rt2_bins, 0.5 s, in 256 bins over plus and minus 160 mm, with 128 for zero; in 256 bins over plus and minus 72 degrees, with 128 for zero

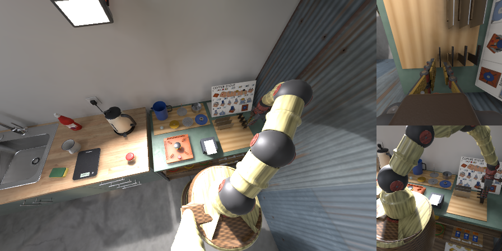R 547 -405 970, 0 0 -100, 99 11 0, 20. Base. Camera 46 178 1896, 50 -5 -87, -11 -99 0

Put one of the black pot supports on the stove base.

0 129 128 89 128 128 128 217 128 128 128
